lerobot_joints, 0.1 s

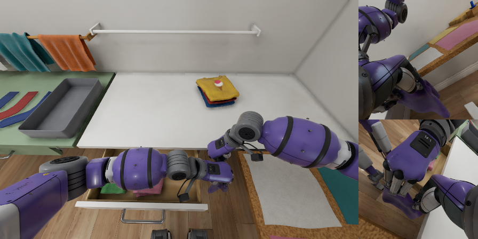R joints 64 55 -71 116 -113 68 147, 345 -172 828, 0 -35 -94, 0 94 -35, 1, tips 17 34 125, 21 51 126, 4 49 126, -12 47 121. L joints 58 23 -87 107 48 -27 -12, 262 -169 828, 0 -39 -92, 0 92 -39, 0, tips 13 -37 125, 21 -52 126, 2 -50 127, -12 -48 122. Torso joints 473. Base. Head 0 52. Camera 141 0 1356, 62 0 -78, 0 -100 0
{"right_j1.pos": 63.5, "right_j2.pos": 55.1, "right_j3.pos": -71.5, "right_j4.pos": 116.2, "right_j5.pos": -113.3, "right_j6.pos": 68.2, "right_j7.pos": 146.8, "right_grip.pos": 1, "right_thumb_x.pos": 16.7, "right_thumb_y.pos": 34.4, "right_thumb_z.pos": 124.8, "right_index_x.pos": 21.3, "right_index_y.pos": 51.1, "right_index_z.pos": 125.9, "right_middle_x.pos": 4.3, "right_middle_y.pos": 48.9, "right_middle_z.pos": 126.4, "right_ring_x.pos": -12.3, "right_ring_y.pos": 47.1, "right_ring_z.pos": 121.5, "left_j1.pos": 57.8, "left_j2.pos": 22.9, "left_j3.pos": -87.3, "left_j4.pos": 107.3, "left_j5.pos": 48.1, "left_j6.pos": -27.3, "left_j7.pos": -11.8, "left_grip.pos": 0, "left_thumb_x.pos": 12.9, "left_thumb_y.pos": -36.6, "left_thumb_z.pos": 124.6, "left_index_x.pos": 20.9, "left_index_y.pos": -51.7, "left_index_z.pos": 126.0, "left_middle_x.pos": 2.2, "left_middle_y.pos": -50.3, "left_middle_z.pos": 127.2, "left_ring_x.pos": -12.2, "left_ring_y.pos": -47.5, "left_ring_z.pos": 121.7, "t1.pos": 473.2, "forward.pos": 0.0, "left.pos": 0.0, "turn_left.pos": 0.0, "pan.pos": 0.0, "tilt.pos": 51.7}

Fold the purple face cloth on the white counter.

{"right_j1.pos": 64.5, "right_j2.pos": 51.2, "right_j3.pos": -73.5, "right_j4.pos": 115.1, "right_j5.pos": -118.4, "right_j6.pos": 73.3, "right_j7.pos": 150.9, "right_grip.pos": 0, "right_thumb_x.pos": 20.1, "right_thumb_y.pos": 75.1, "right_thumb_z.pos": 103.4, "right_index_x.pos": 18.3, "right_index_y.pos": 24.7, "right_index_z.pos": 112.1, "right_middle_x.pos": 5.7, "right_middle_y.pos": 35.6, "right_middle_z.pos": 118.6, "right_ring_x.pos": -12.4, "right_ring_y.pos": 47.0, "right_ring_z.pos": 121.5, "left_j1.pos": 60.3, "left_j2.pos": 24.9, "left_j3.pos": -93.9, "left_j4.pos": 103.6, "left_j5.pos": 56.6, "left_j6.pos": -12.2, "left_j7.pos": -19.4, "left_grip.pos": 0, "left_thumb_x.pos": 20.4, "left_thumb_y.pos": -76.9, "left_thumb_z.pos": 103.4, "left_index_x.pos": 18.9, "left_index_y.pos": -27.3, "left_index_z.pos": 113.8, "left_middle_x.pos": 5.3, "left_middle_y.pos": -35.0, "left_middle_z.pos": 118.6, "left_ring_x.pos": -12.2, "left_ring_y.pos": -47.2, "left_ring_z.pos": 121.6, "t1.pos": 473.2, "forward.pos": 0.0, "left.pos": 0.2, "turn_left.pos": 0.0, "pan.pos": 0.0, "tilt.pos": 51.8}
